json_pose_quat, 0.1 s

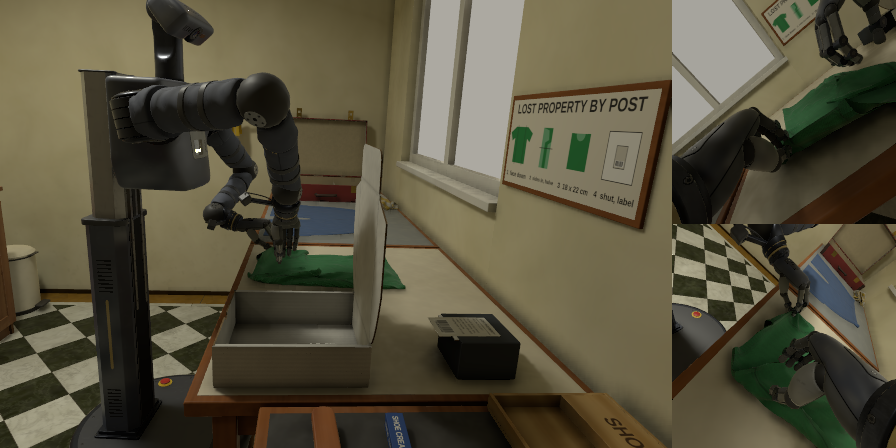R 349 -43 74, 0 -2 -100, -14 99 -2, 38, tips 15 20 124, 21 74 125, 4 73 125, -12 74 122, -28 76 109. L 300 165 29, 58 -7 -81, -81 8 -59, 0, tips 16 -47 121, 22 -59 126, 4 -56 124, -12 -51 121, -28 -53 110. Base. Camera 495 -1186 442, 0 97 -23, 100 1 5
{"right": {"position": [0.349, -0.043, 0.074], "rotation": [0.002, -0.070, 0.998, -0.009], "gripper": 0.038, "thumb": [0.015, 0.020, 0.124], "index": [0.021, 0.074, 0.125], "middle": [0.004, 0.073, 0.125], "ring": [-0.012, 0.074, 0.122], "little": [-0.028, 0.076, 0.109]}, "left": {"position": [0.300, 0.165, 0.029], "rotation": [0.204, -0.637, 0.706, -0.231], "gripper": 0.000, "thumb": [0.016, -0.047, 0.121], "index": [0.022, -0.059, 0.126], "middle": [0.004, -0.056, 0.124], "ring": [-0.012, -0.051, 0.121], "little": [-0.028, -0.053, 0.110]}, "base": [0.000, 0.000, 0.000]}

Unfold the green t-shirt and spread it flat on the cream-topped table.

{"right": {"position": [0.345, -0.043, 0.072], "rotation": [0.002, -0.132, 0.991, -0.010], "thumb": [0.015, 0.021, 0.124], "index": [0.021, 0.073, 0.125], "middle": [0.004, 0.074, 0.125]}, "left": {"position": [0.300, 0.164, 0.030], "rotation": [0.205, -0.637, 0.706, -0.231], "thumb": [0.018, -0.064, 0.112], "index": [0.020, -0.042, 0.119], "middle": [0.005, -0.050, 0.122]}}
